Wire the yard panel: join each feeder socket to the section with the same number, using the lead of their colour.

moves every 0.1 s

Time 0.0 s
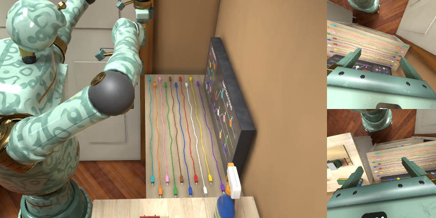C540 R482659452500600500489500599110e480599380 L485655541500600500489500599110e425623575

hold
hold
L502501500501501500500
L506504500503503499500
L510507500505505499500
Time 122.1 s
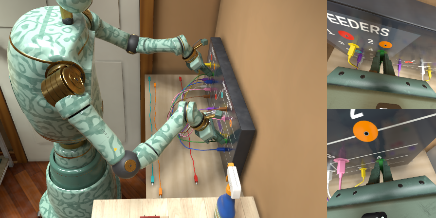C540 R569725467571571504506499400011e479702417 L564707557572569504506500400011e471693596

hold
hold
hold
R499499500e498503502
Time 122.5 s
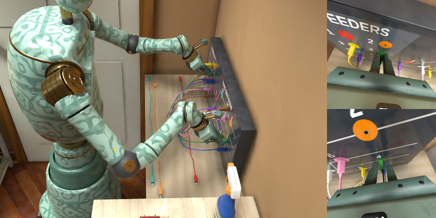C540 R569725467571571504506499400024e479702417 L564707557572569504506500400011e471693596

R493493500
R486488501501500500500
R481485504505501499500
R479486508510501498500
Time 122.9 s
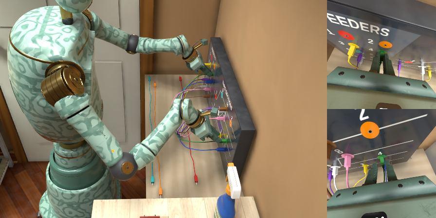C540 R564721468571570505506502400024e477703416 L564707557572569504506500400011e471693596

R481494513515501498500
R485503516518501497500
R489510518519502496500
R493514517519502496500
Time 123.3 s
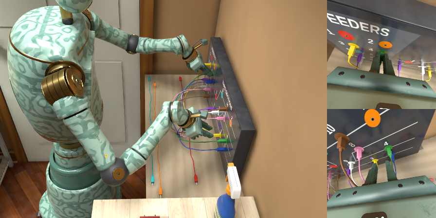C540 R557721474575563520504526403024e469707413 L564707557572569504506500400011e471693596

R496517516519501496500
R500519514519501496500
R504520513518501497500
R508519512515501497500
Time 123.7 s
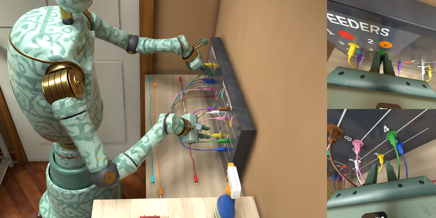C540 R557729481578552534504550414024e462712414 L564707557572569504506500400011e471693596

R511515509509501498500
R511511507504500499500
R507505504
hold
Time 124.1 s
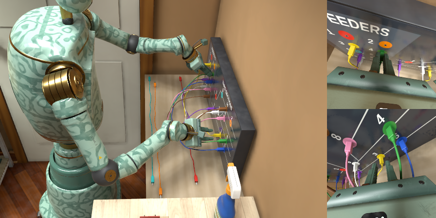C540 R561734484580547538505557418024e462713417 L564707557572569504506500400011e471693596

R500500500
hold
hold
hold
R504503502e500503507
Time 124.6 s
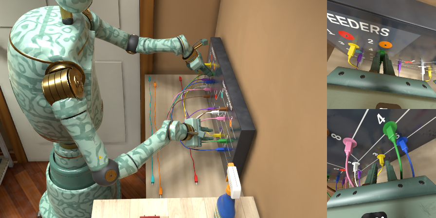C540 R561734484580547538505557418024e462713417 L564707557572569504506500400011e471693596

R509505504500501500500e504503511
R512506506e507501511
R512506506
R510505504
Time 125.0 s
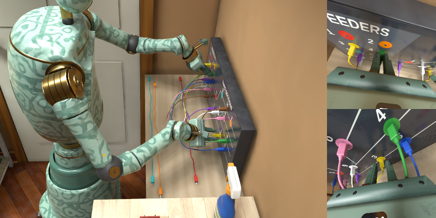C540 R566737486580547538505557418024e465714422 L564707557572569504506500400011e471693596

R507504503
R504502502
hold
hold
R500500500500500500476
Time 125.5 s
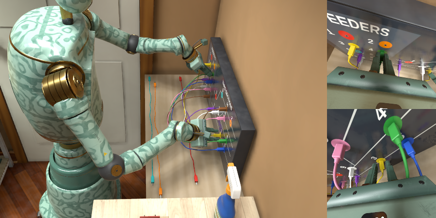C540 R567738487580547537505557418024e466713423 L564707557572569504506500400011e471693596

hold
hold
hold
hold
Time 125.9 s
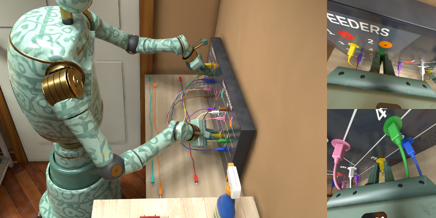C540 R567738487580547537505557418014e466713423 L564707557572569504506500400011e471693596

hold
hold
R503501500500499499500 L502501500
R506502501500499498500 L503501500
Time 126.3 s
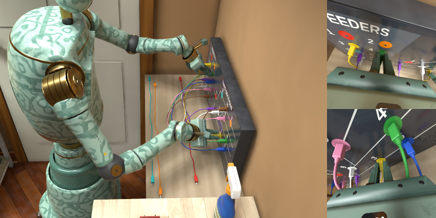C540 R567738487580546538505557418011e466713423 L564707557572569504506500400011e471693596

R511503502500501498500 L504502500
R514504503500502497500 L505502500
R515504503 L505502499499501499500
R514504502 L505502499
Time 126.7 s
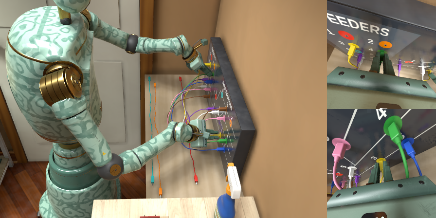C540 R567738487581545538506557418011e466714424 L564707557572569504506500400011e471693596

R503503501500500501500 L504503501500500500500
hold
R504503502500500500500
hold
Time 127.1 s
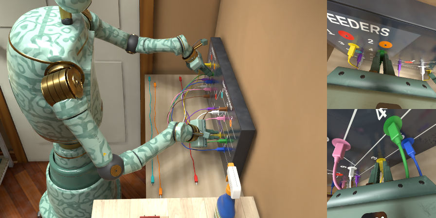C540 R567738487581545538506557418011e466714423 L564707557572569504505500400011e471693596

hold
hold
R507503502 L506503502
R510504503 L507504502
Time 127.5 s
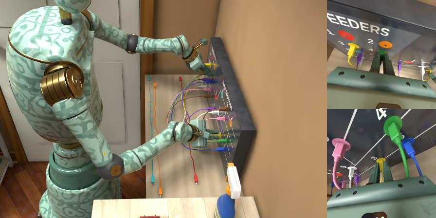C540 R567738487581545538506557418011e466714423 L564707557572569504505500400011e471693596

R513505503500500499500
R515505504500501498500 L508504501500500499500
R515505504 L508504501
hold
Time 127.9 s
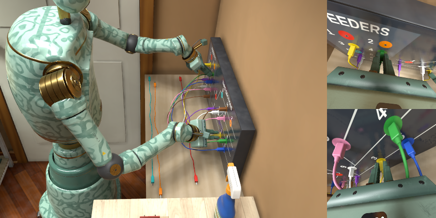C540 R567738487581545537506557418011e466713424 L564707557573569504505500400011e471693596

hold
R515505504500500500500
R516505504500499501500
R516505504500500502500
R515505504500501503500
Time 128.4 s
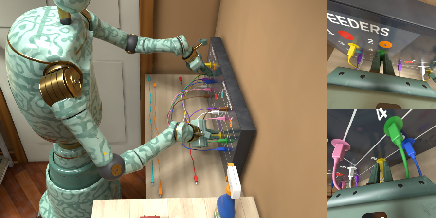C540 R568738487580547538506557418011e468712423 L564707557573569504505500400011e471693596

R515505504500502502500
R515505504501503500500
R515505504501500497500
R515505504500498496500
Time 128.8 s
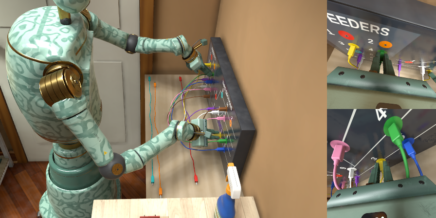C540 R568738487580547538505558418011e468712423 L564707557573569504505500400011e471693596

hold
R514505503500502499500
R511504503500502500500
R508504502500500501500 L507504502
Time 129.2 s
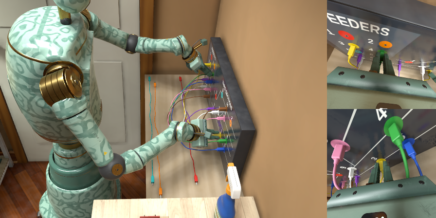C540 R568738487580547538505557418011e468713423 L564707557573569504505500400011e471693596

R505503502500499502500 L506503502500499500500
R502502502500499502500 L506503502500499501500
hold
R502502502
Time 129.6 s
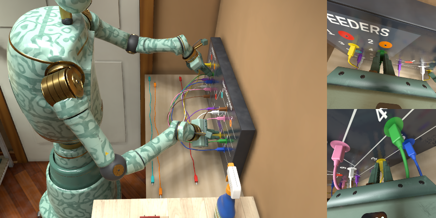C540 R568738487579548539505557418011e468712422 L564707557572569504506500400011e471693596

hold
hold
R501502501500499501513 L506503502500500500513
hold
R502502501
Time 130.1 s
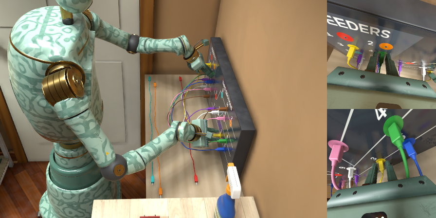C540 R568738487578549539505558418024e468712422 L566708557572570504505500400024e471693596

hold
R497497498 L496499500
R492494495 L487495499500499500500
R485487491500501499500 L476494501500497500500
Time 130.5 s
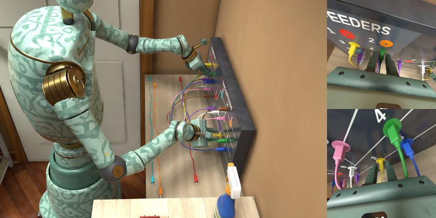C540 R566737486578549539505558418024e467712420 L562707557572570504506500400024e470694597

R478479488e483502484 L467495506501495500500
R473475486499503500500e480504486 L463500513502489499500
R471472485497508502500e480508496 L463506521503480498500
R469473482495515503500e479513509 L465511527503474498500
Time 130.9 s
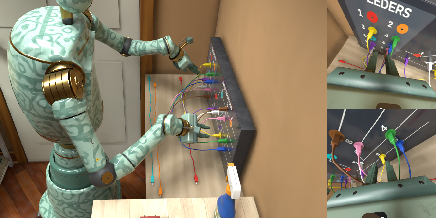C540 R555726480581550531498555417024e460714415 L547708563570568521527502404024e463699599

R467476479493521504500e477517523 L466513530503472498500
R467483474493524505500e476519533 L467515532503472497500
R468490469493526506500 L466517532502472497500
R469498466493527507500 L466518532501472498500
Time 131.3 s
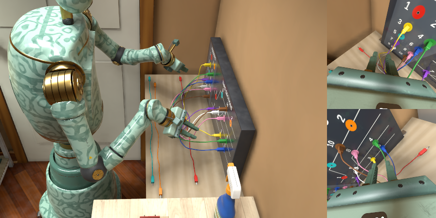C540 R541719469582558498466546418024e450721426 L534714577559565548562502421024e453709594

R469504464494527508500 L467518530501473498500
R475506472495522507500e486506523 L473515523501479499500
R488504486e505498495 L486507512501489500500
Re519492475
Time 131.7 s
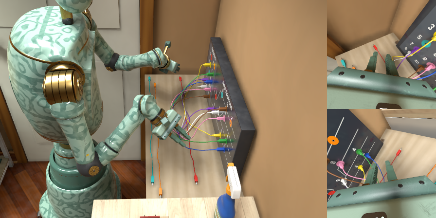C540 R533721460574563476444539427024e445723433 L526719585547564561578502438024e446715589

R500501499500501501500e525488469 L500500500
Re526485469
R497501498500502501503e522486476 L497501502500498500503
R488506488498510504500e503498499 L486507510499490499500
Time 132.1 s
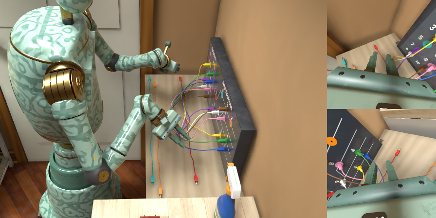C540 R532721459573563474441538428027e454718421 L525720585545564562580502440027e446715588

R478511477496520508500e484512525 L475514519499482499500
R471514473496525510500e474517540 L468518524498478499500
R469516473495526511500 L467519523498477499500
R470519475495526511500 L467519521498478500500
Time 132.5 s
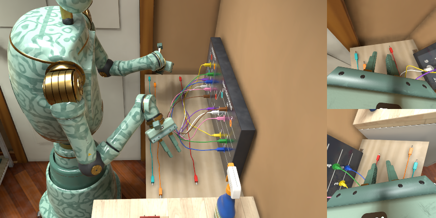C540 R520727448550570448416524452027e446723433 L512727595524566571595499468027e438720582

R469521478495526512500 L467520519498479500500
R469521480496525512500 L469520518497480500500
R471520483496523512500e484500542 L472520516497481501500e488506479
R481514490497515509500 L482513510498488501500
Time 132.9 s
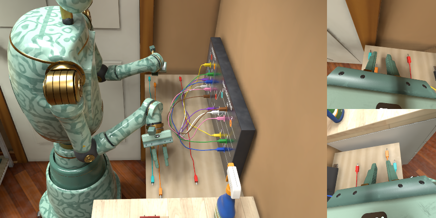C540 R509735441518572433402508481027e438725451 L500736603504569572600499495027e431723575

R492506497 L493504503
hold
hold
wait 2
L500499499
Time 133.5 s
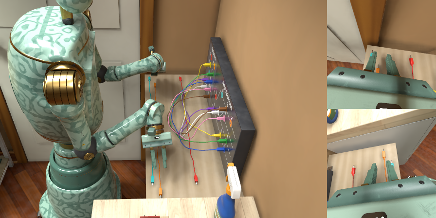C540 R508736440516572432402506483027e437724454 L500736603503569572600499497027e431723574

R499500499
hold
hold
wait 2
Re503500494
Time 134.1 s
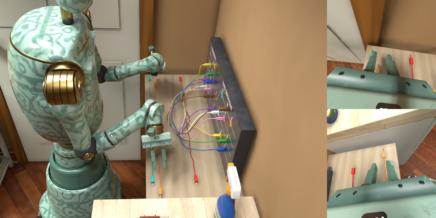C540 R507736440516572432402506483027e437725454 L500736603503569572600499496027e431723573

Re505500490
R499501500500501500500e504500491 L499501500500499500500
R490507496499506503500 L490508504499496501500
R481515492498511505500 L480516509498493501500
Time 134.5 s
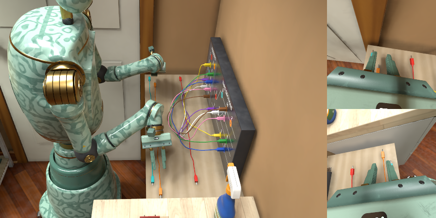C540 R506737439512571431401504487027e438725451 L498737603501570572600500499027e430723573

R481519492498509505500 L480519510498494500500
R488517495 L487517506
R495511497 L494511502500499500500
L498504500
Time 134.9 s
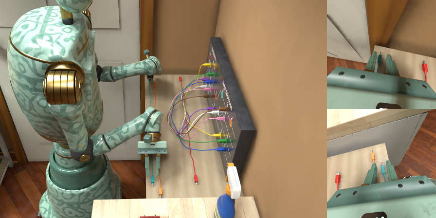C540 R500744437504570429400500495027e434725451 L492744606497571571600500504027e424724575

hold
R500500501
R500501500500500500495e498500503 L500500500500500500495
R500506502e497500503 L500505500
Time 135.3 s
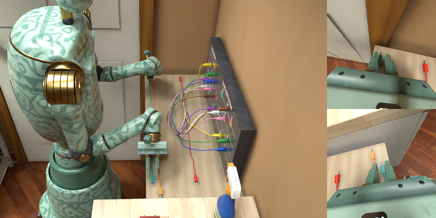C540 R501745437504570429400500495022e434725452 L492745606497571571600500505022e424724575

R500511504501499499500e496500501 L500512500
R500514504e496500500 L499515500
R500515502e497500500 L499515500
R500512501 L500512500
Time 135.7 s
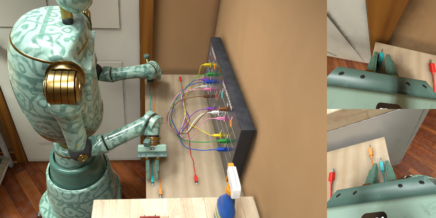C540 R501751438505571430400501494022e432725452 L492751606496571571600500505022e423724577

R500509501 L500509500
hold
hold
hold
R500502500500500500478 L500501500500500500478
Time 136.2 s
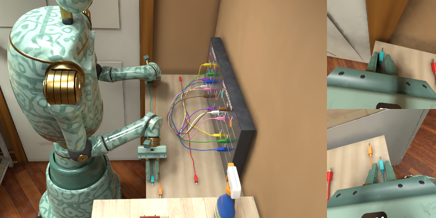C540 R501752438505571429400501494022e432725452 L492752606497571571600500505022e423724578

hold
R500502500501500500500
hold
hold
